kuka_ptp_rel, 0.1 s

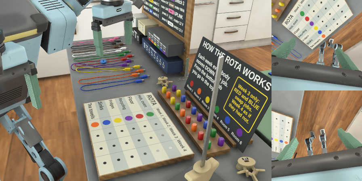R joints 151 27 -94 94 -64 97 -113, 492 -108 1043, 0 0 -100, 0 -100 0, 110. L joints 6 129 51 118 128 -88 53, 400 265 1047, 0 0 -100, 0 -100 0, 110. Torso joints 321. Base. Camera 909 -230 1307, -56 65 -51, 76 65 -1

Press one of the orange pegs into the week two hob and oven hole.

R: PTP_REL {A1 0.01, A2 0.07, A3 0.01, A4 0.07, A5 0.00, A6 -0.01, A7 0.00}
L: PTP_REL {A1 0.02, A2 0.05, A3 0.03, A4 0.02, A5 0.03, A6 0.01, A7 0.05}
SET_base({forward 1.2, left 5.1, turn_left -1.00})
